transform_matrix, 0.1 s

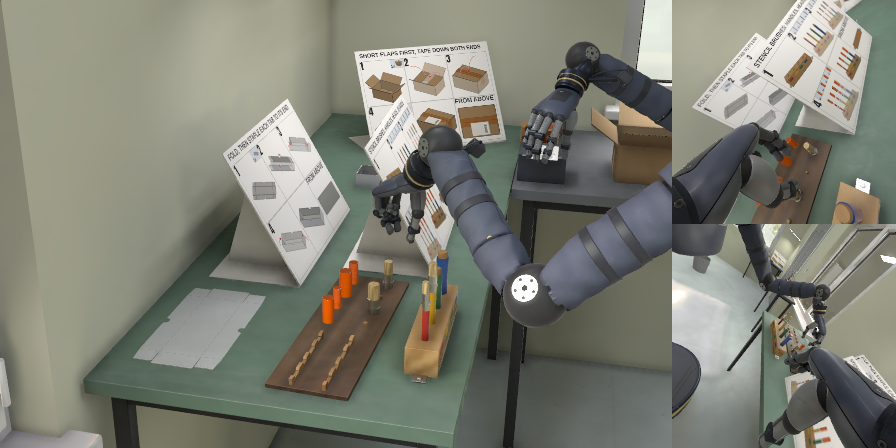R 370 -300 1024, 6 19 -98, 28 94 20, 96, tips 15 -12 123, 21 106 124, 4 106 125, -13 107 122, -28 104 102. L 592 31 957, 3 -2 -100, -82 57 -3, 32, tips 15 -23 124, 24 -70 125, 6 -71 125, -10 -40 66, -22 -39 59. Base. Camera 175 1544 1618, 31 -87 -38, -94 -34 0
right matrix: -0.959 0.277 0.062 0.370 0.283 0.939 0.194 -0.300 -0.005 0.204 -0.979 1.024; gripper: 0.096; thumb: 0.015 -0.012 0.123; index: 0.021 0.106 0.124; middle: 0.004 0.106 0.125; ring: -0.013 0.107 0.122; little: -0.028 0.104 0.102
left matrix: -0.573 -0.819 0.025 0.592 -0.819 0.573 -0.018 0.031 0.000 -0.031 -1.000 0.957; gripper: 0.032; thumb: 0.015 -0.023 0.124; index: 0.024 -0.070 0.125; middle: 0.006 -0.071 0.125; ring: -0.010 -0.040 0.066; little: -0.022 -0.039 0.059
base: 0.000 0.000 0.000

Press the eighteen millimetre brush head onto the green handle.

right matrix: -0.959 0.277 0.062 0.370 0.284 0.939 0.196 -0.301 -0.004 0.205 -0.979 1.023
left matrix: -0.521 -0.853 0.011 0.620 -0.853 0.521 -0.007 -0.007 0.000 -0.013 -1.000 0.928; gripper: 0.033; index: 0.023 -0.070 0.125; little: -0.021 -0.039 0.058
